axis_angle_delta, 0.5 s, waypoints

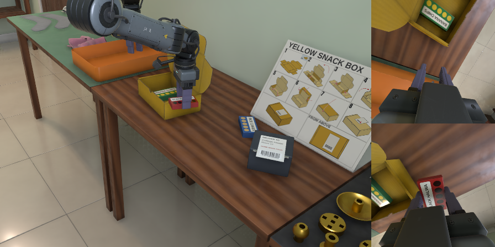R 219 -185 104, 0 -1 -100, -24 -97 1, 54. L 211 193 161, 0 -15 -99, -94 -33 5, 36. Base. Camera -335 -1101 666, 45 73 -52, 86 -51 4

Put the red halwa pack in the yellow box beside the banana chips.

right position: 4.3 13.3 -1.6; rotation: 0.03 0.00 1.00 13.8; gripper: 5.1
left position: 0.0 0.0 0.0
